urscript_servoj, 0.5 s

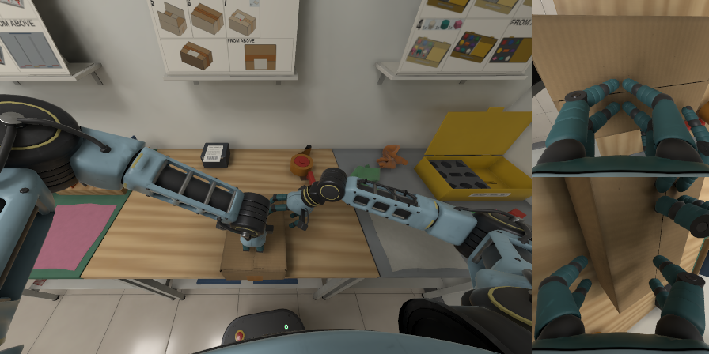R joints 40 58 -62 119 72 -57 -20, 420 -108 107, 17 51 -84, 25 80 54, 86, tips 19 -51 132, 19 51 132, -19 51 131, -19 -52 131. L joints 108 6 -122 116 -100 58 99, 350 -14 120, 20 -1 -98, 95 -22 20, 3, tips 19 10 132, 19 -9 131, -19 -8 130, -19 11 131. Torso joints 767. Base. Head -9 49. Camera 128 -13 645, 65 -10 -75, -15 -99 0
servoj([0.7052, 1.0094, -1.0781, 2.0786, 1.2485, -0.9996, -0.3547]) # right
rq_move(59) # right
set_thumb([0.019, -0.051, 0.132]) # right
set_index([0.019, 0.051, 0.132]) # right
set_middle([-0.019, 0.051, 0.131]) # right
set_ring([-0.019, -0.052, 0.131]) # right
servoj([1.8841, 0.1104, -2.1317, 2.0324, -1.7367, 1.0193, 1.7201]) # left
rq_move(247) # left
set_thumb([0.019, 0.010, 0.132]) # left
set_index([0.019, -0.009, 0.131]) # left
set_middle([-0.019, -0.008, 0.130]) # left
set_ring([-0.019, 0.011, 0.131]) # left
set_torso([0.767])
set_base([0.000, 0.000, 0.0000])
set_head([-0.1509, 0.8507])

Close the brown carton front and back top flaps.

servoj([0.7257, 1.0630, -1.0457, 2.1050, 1.3132, -1.0300, -0.3790]) # right
rq_move(56) # right
set_index([0.019, 0.052, 0.131]) # right
set_middle([-0.019, 0.052, 0.131]) # right
servoj([1.8741, 0.1070, -2.1437, 2.0199, -1.7467, 1.0135, 1.7182]) # left
rq_move(228) # left
set_index([0.019, -0.018, 0.134]) # left
set_middle([-0.019, -0.013, 0.133]) # left
set_ring([-0.019, 0.010, 0.131]) # left
